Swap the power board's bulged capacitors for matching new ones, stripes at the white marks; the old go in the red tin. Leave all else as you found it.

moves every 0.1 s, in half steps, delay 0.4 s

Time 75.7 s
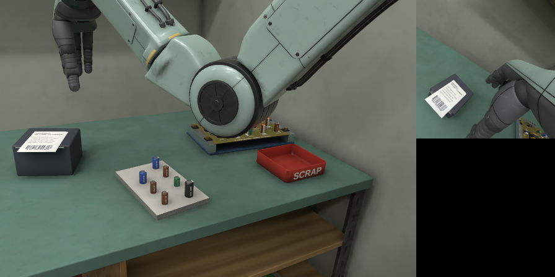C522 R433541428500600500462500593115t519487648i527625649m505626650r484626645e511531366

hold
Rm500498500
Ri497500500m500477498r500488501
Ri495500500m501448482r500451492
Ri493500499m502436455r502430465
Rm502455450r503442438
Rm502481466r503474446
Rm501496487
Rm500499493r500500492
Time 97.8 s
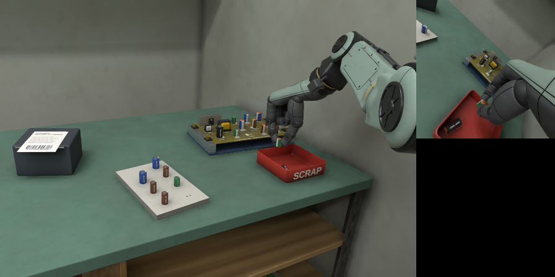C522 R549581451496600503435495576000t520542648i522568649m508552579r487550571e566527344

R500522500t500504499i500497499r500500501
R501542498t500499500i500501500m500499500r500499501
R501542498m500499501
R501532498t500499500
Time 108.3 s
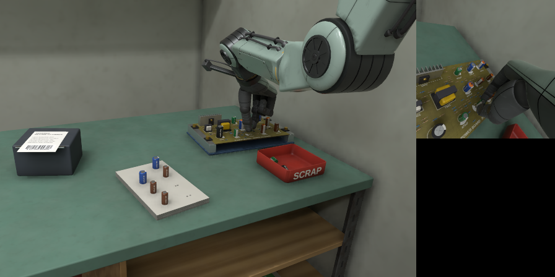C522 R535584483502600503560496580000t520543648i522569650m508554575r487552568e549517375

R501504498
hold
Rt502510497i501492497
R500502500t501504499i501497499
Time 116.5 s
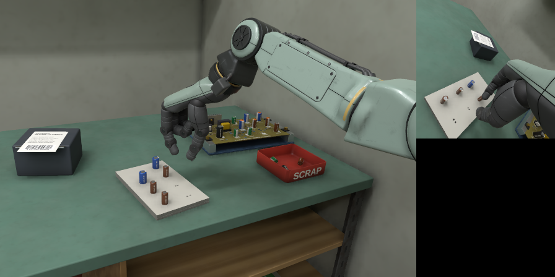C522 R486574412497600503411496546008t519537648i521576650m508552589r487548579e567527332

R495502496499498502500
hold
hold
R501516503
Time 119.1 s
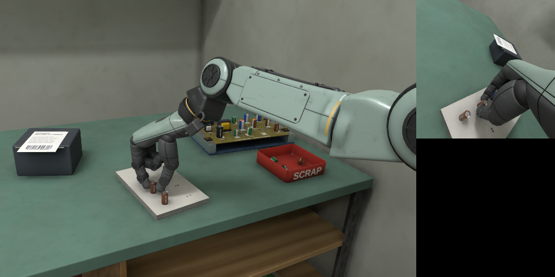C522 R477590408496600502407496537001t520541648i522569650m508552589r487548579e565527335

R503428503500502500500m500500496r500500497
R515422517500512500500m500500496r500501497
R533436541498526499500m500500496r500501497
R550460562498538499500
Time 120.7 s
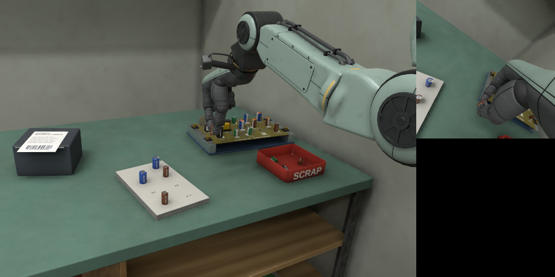C522 R511570448498600504472496596000t520542648i522569650m508554576r487552568e561527342

R564500580502552496500
R564502580502552496500
R563504580501550498500
R555508568501544498500
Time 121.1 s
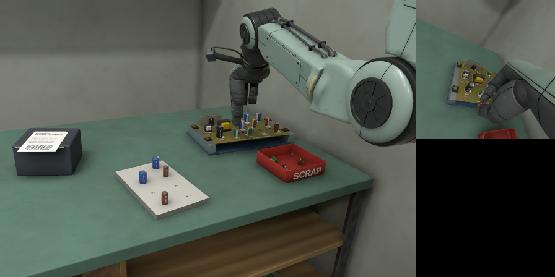C522 R526570465499600503510497599000t520542648i522569650m508554576r487552568e557525355

R542510552503534497500
R526510532503520497500
R510504513501508498500
hold
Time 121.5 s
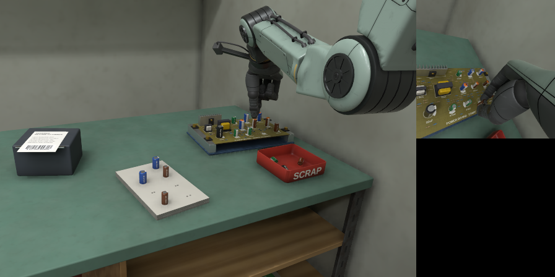C522 R540571482501600503546497589000t520542648i522569650m508554576r487552568e554520371

hold
hold
R501516503500494500500
R501532503500490500500
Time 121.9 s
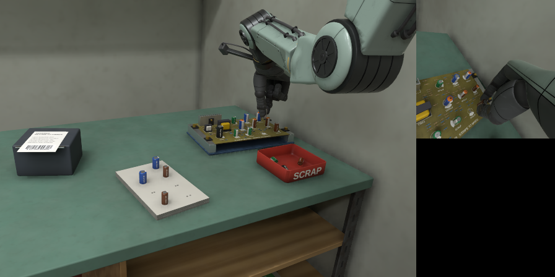C522 R544573488502600503558496582000t520542648i522569650m508554576r487552568e553517376

R502542501500492500500
R502544501502494501500
R502536501502496501500
R501522498
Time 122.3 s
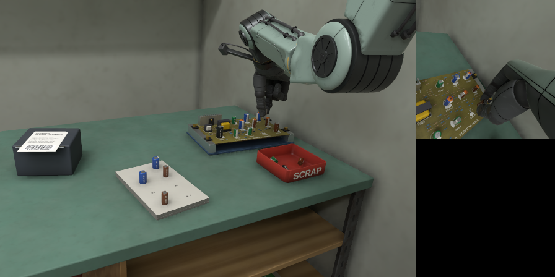C522 R544575488503600503555496583000t520542648i522569650m508554576r487552568e553518376

R500514500
R500514500
hold
hold
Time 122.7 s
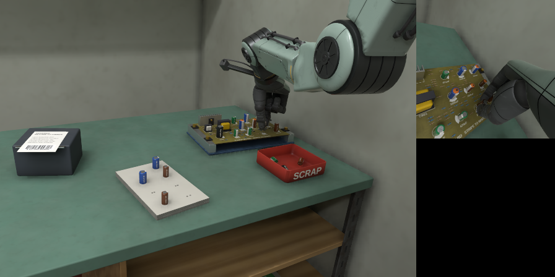C522 R545584489502600504552496586000t520542648i522569650m508554576r487552568e554518375

hold
Rt501509497i501492497
R500502500t500503499i500497499
Rt500499500i500501500
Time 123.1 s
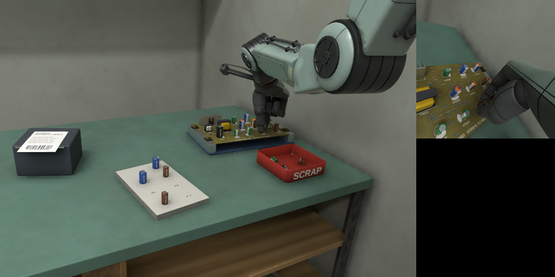C522 R545585488502600504552495586000t520542648i522569650m508554576r487552568e554518376

hold
Ri500501500
Rt500499500i500501500
Rt500497500i499503500
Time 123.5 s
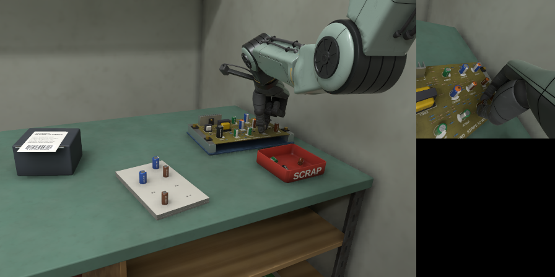C522 R545585489502600504552495585001t520541648i522569650m508554576r487552568e554518376

R500498500t500493500i499507500m500499503r500499503
R500482500t500495500m500500505r500499506
R497462501m500497506r500499506
R484444507500496500500m500499508r500499506
R467440512500490500500m500501505r500498505
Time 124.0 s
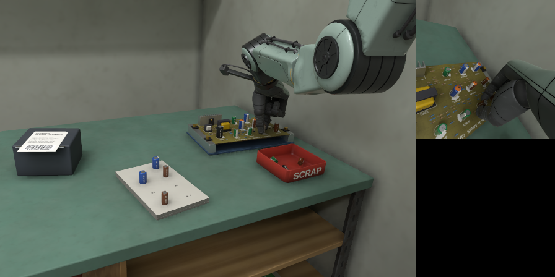C522 R545585489502600504552495585007t520537648i521573650m508553577r487552569e554518376

R443464522498484499500m500501505r500498505
R430498528498482499500
R445534523500486500500m500500503
R469554511499492502500
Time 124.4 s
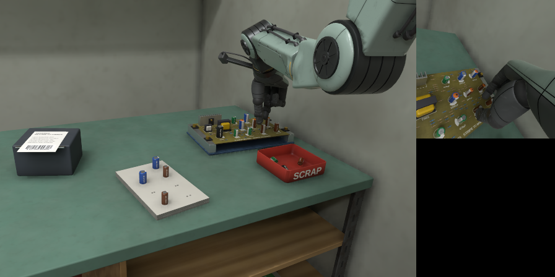C522 R541574490502600505549495587011t519534648i521578650m508552585r487550577e553517376

R488550502
R500536500502500501500
R502518501
hold
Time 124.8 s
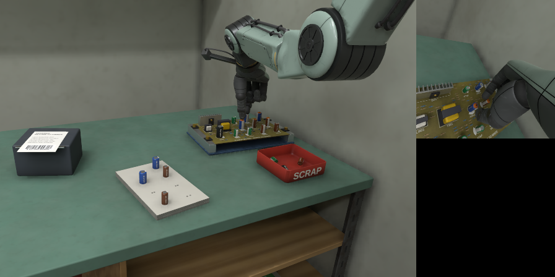C522 R530580495502600503539496592012t519534648i521578650m508552589r487548580e549514382

hold
hold
R501502498t500501500i500498500
R501504498t500504500i500495500
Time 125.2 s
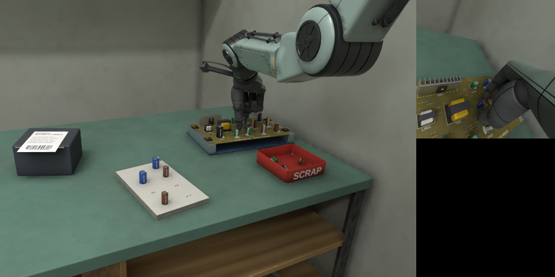C522 R529585495502600504539496592012t519534648i521578650m508553589r487548580e548513383

Rt500504500i500495500
Rt500504500i500495500
Rt500504500i501495500
R500496500i501494500
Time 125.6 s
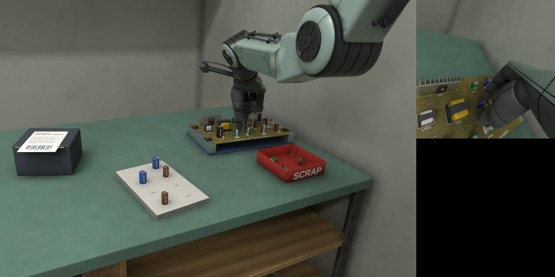C522 R529585495502600504539496592009t520536648i521576650m508553589r487548580e548513383

R500482500t500499500i500498499
R501466498500498500500t500504499i500494498r500500499
R508446490500492500500t501510497i502491497m500500496r500500496
R517432479500486500500t501514496i502488496
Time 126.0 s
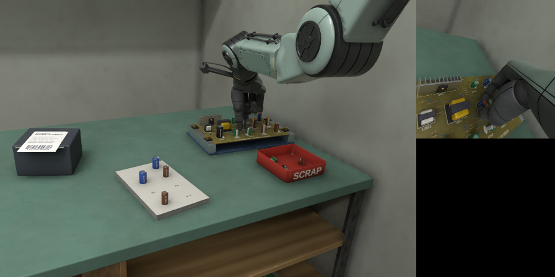C522 R529585495502600504539496592004t520539649i521571651m508553589r487548580e548514383

R533450457500474500500m500500496r500500496
R545478436497462501500i502488496m500500496r500500497
R554494427497456501500m500500496r500500497
R554496427500454500500m500500496r500500497
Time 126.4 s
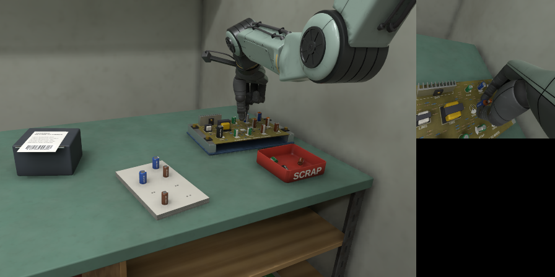C522 R531574492501600505534495594002t520540648i522569650m508553586r487548576e551516378

R554500427500452500500t502512496m500500496r500501497
R553504429498454499500
R552506430497456501500m500500497r500501497
R550520430499456502500
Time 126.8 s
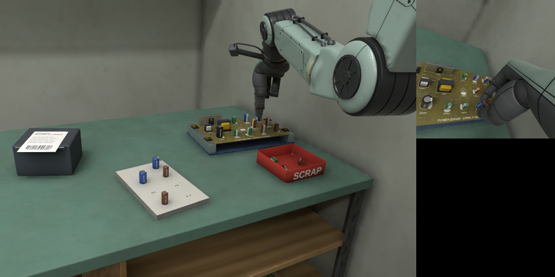C522 R542570477500600505503495600002t519540648i522569650m508553581r487548573e560524360

R549538433500456500500t502512497i501488496m500501498r500501498
R536548450498468499500
R520546472497482501500m500501499r499502499
R509528489
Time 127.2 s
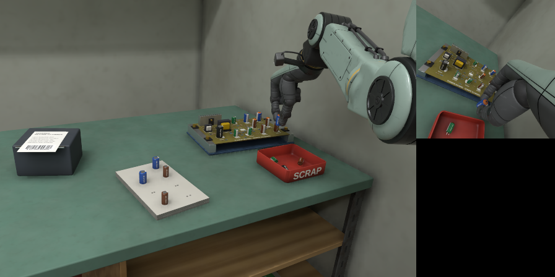C522 R553572462499600505469495595002t519540648i522569650m508553577r487550569e565526347

hold
hold
R500500500
R500502500t502510497i502490497
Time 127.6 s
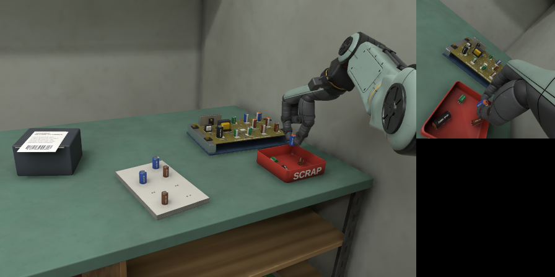C522 R558580454497600504454495588002t519540648i521569650m508554576r486552568e566527342

R500520500t501504499i501496499
R499540502t500499500i500501500
R499542502
R500530500t500499500
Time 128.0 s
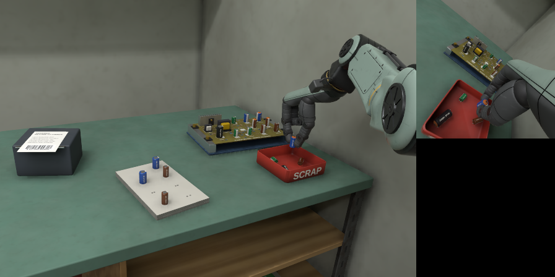C522 R558581454498600504454496589003t520540648i522569650m508554576r486552568e566527342

R499516497t500499500i500501500
Rt500497500i499502500
R500500500t500495500i499507500m500500502r500499503
R500498500t500496500i499506500m500498508r500499506
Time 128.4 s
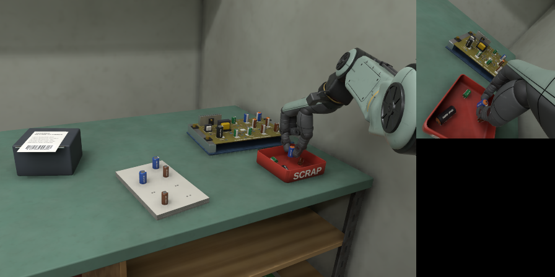C522 R558589454498600503454496589005t519538648i522571650m508554576r486552568e566527343

R500482500t500499500m500499505r500499506
R498462499500498500500i500501500m500499508r500499506
R486440498500494500500m499500506r501498505
R468430493500490500500m499500506r501498505
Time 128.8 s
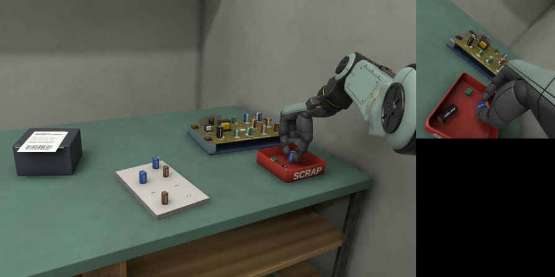C522 R558589454498600504454496589012t519534648i521577650m508553579r486551571e566527343

R443448487500482500500
R418476479500474500500m500500502
R404494476500472500500
R403498478499470502500
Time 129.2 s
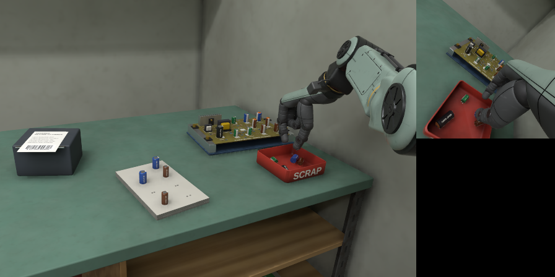C522 R555577454498600504450495587012t519535648i521578650m508552588r487549578e566527342

R403500478499470502500
R403502478499470502500
R403502478499470502500
R403500478499470502500
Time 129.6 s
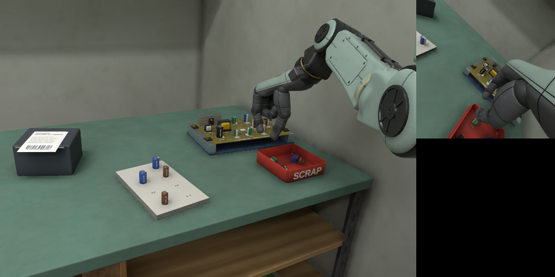C522 R535574449498600504433496574011t519535648i521578650m508552589r487548579e565527342

R404500476499470502500
R401500477499470502500
R401500477499470502500
R403500478499470502500
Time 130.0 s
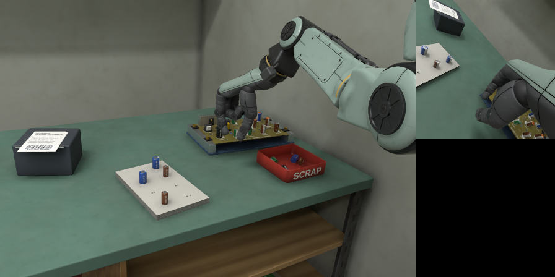C522 R514574444497600503418496558011t519535648i521578650m508552589r487548579e562526346

R404504476499470502500
R408506478499472502500
R425506482499478502500
R446506489499484502500
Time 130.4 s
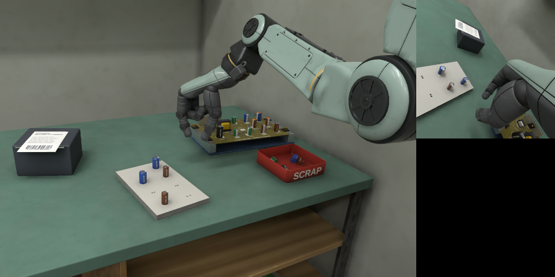C522 R492574439497600502407497538011t519535648i521578650m508552589r487548579e557525353

R473504493
R492500499501498503500
hold
R500500500499500502500
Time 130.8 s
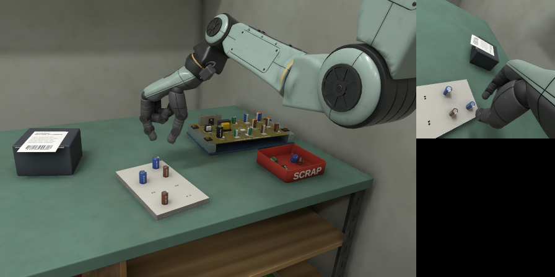C522 R475575435497600501402497520011t519535648i521578650m508552589r487548579e551523359

R500500500
R500502500
R500516500
R500534500
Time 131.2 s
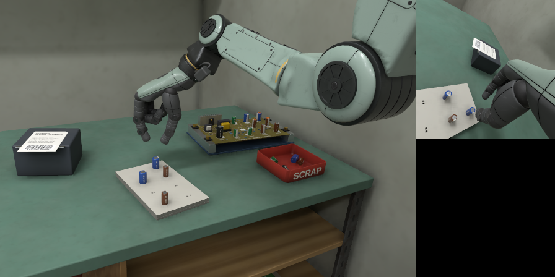C522 R474575435496600501402496520011t519535648i521578650m508552589r487548579e551523359

R500548500
R500556500
R500548500
R500534500
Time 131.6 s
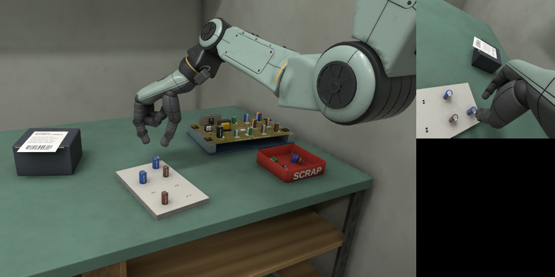C522 R474579435496600501402496520011t519535648i521578650m508552589r487548579e551523359

R500516500
hold
hold
hold
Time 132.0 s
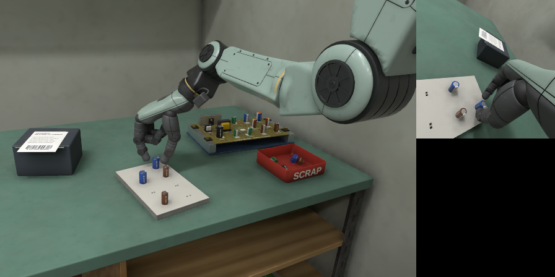C522 R474590435496600500402496520011t519535648i521578650m508552589r487548579e550523360

Ri500497499
Rt500504500i500494500
hold
Rt500504500i500496500
Rt500504500i501494500
Ri501494500
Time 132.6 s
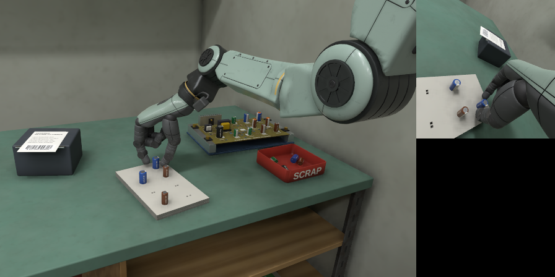C522 R474590435496600501402495520011t519535648i521576650m508552589r487548579e550523360

Rt500501500i500498499
Rt501505498i501494497m500500499r500500499
Rt501511497i501490496m500500496r500500496
Rt501513496i502489496
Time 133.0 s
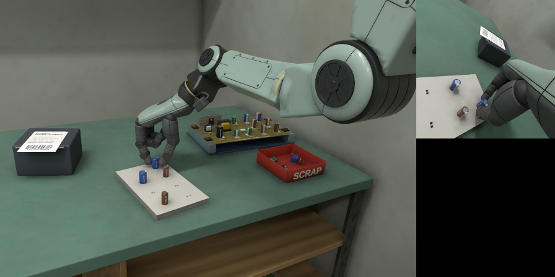C522 R474590435496600501402495520003t519539649i521571651m508552589r487548579e550523360

Rm500500496r500500496
R500486500i502489496m500500496r500500497
R502466501m500500496r500500497
R504440502m500500496r500500497
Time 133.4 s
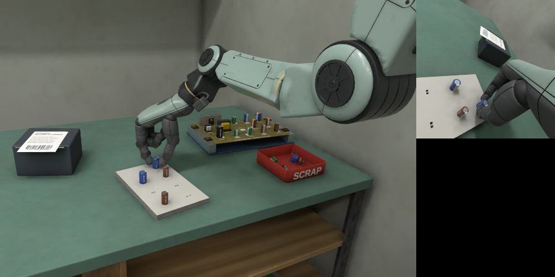C522 R474590435496600501402495520002t519540648i522569650m508553587r487548577e550523360

R507422505500504500500m500500496r500501497
R523428524500522500500
R540446544498540499500t502512497m500500497r500501497
R552470558498550499500
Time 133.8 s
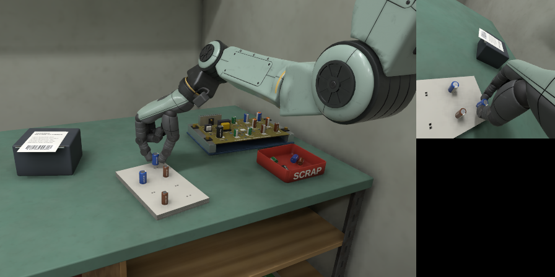C522 R474585435495600501402495520002t519540648i522569650m508553582r487548573e551523359

R556490564500554500500m500501497r499501498
R558500565501556498500
R559500563501556498500r500502499
R559500563501556498500
